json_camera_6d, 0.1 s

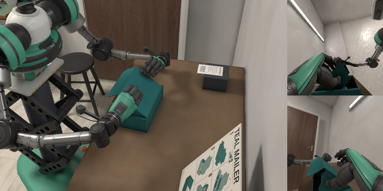R -69 7 1112, 8 -15 99, 62 -77 -17, 79, tips 15 0 124, 21 94 125, 4 94 125, -13 92 122, -27 95 107. L -2 -91 1294, -56 73 -40, -12 40 91, 32, tips 15 -25 124, 21 -73 126, 4 -71 125, -13 -66 122, -27 -68 110. Base. Camera 861, -2 -78 -63
{"right": {"position": [-0.069, 0.007, 1.112], "rotation": [-0.781, -0.624, -0.036, 0.620, -0.767, -0.165], "gripper": 0.079, "thumb": [0.015, 0.000, 0.124], "index": [0.021, 0.094, 0.125], "middle": [0.004, 0.094, 0.125], "ring": [-0.013, 0.092, 0.122], "little": [-0.027, 0.095, 0.107]}, "left": {"position": [-0.002, -0.091, 1.294], "rotation": [-0.819, -0.558, 0.136, -0.124, 0.404, 0.906], "gripper": 0.032, "thumb": [0.015, -0.025, 0.124], "index": [0.021, -0.073, 0.126], "middle": [0.004, -0.071, 0.125], "ring": [-0.013, -0.066, 0.122], "little": [-0.027, -0.068, 0.110]}, "base": [0.000, 0.000, 0.000]}

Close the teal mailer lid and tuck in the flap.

{"right": {"position": [-0.072, 0.001, 1.111], "rotation": [-0.685, -0.728, 0.028, 0.721, -0.683, -0.114], "gripper": 0.086, "thumb": [0.015, -0.004, 0.124], "index": [0.021, 0.097, 0.125], "middle": [0.004, 0.097, 0.125], "ring": [-0.013, 0.097, 0.122], "little": [-0.028, 0.097, 0.106]}, "left": {"position": [-0.002, -0.091, 1.294], "rotation": [-0.819, -0.557, 0.137, -0.124, 0.404, 0.906], "gripper": 0.031, "thumb": [0.015, -0.025, 0.124], "index": [0.021, -0.070, 0.125], "middle": [0.004, -0.071, 0.125], "ring": [-0.013, -0.066, 0.122], "little": [-0.027, -0.068, 0.110]}, "base": [0.000, 0.000, 0.000]}
